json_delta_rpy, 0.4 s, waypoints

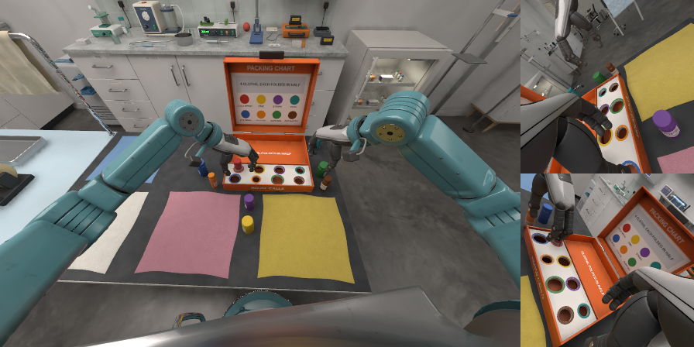R 470 -230 152, 0 0 -100, 94 34 0, 53, tips 15 13 124, 21 81 126, 4 81 125. L 502 6 106, 0 2 -100, -18 98 2, 57, tips 15 -11 124, 21 -83 126, 4 -83 125. Base. Head -8 52. Camera 155 -10 524, 61 -9 -79, -14 -99 0

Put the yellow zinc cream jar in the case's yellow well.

{"right": {"position": {"x": 0.0, "y": -0.1, "z": 0.0}, "thumb": {"thumb_x": 0.1, "thumb_y": -0.4, "thumb_z": 0.0}, "index": {"index_x": 0.0, "index_y": 0.2, "index_z": 0.0}, "middle": {"middle_x": 0.0, "middle_y": 0.2, "middle_z": 0.0}}, "left": {"position": {"x": -148.5, "y": -8.5, "z": -13.1}, "rotation": {"roll": -1.3, "pitch": 0.0, "yaw": -13.8}, "thumb": {"thumb_x": 0.1, "thumb_y": 0.3, "thumb_z": 0.0}, "index": {"index_x": 0.0, "index_y": -0.2, "index_z": 0.0}, "middle": {"middle_x": 0.0, "middle_y": -0.5, "middle_z": 0.0}}, "base": {"forward": 0.0, "left": 0.2, "turn_left": 0.0}}
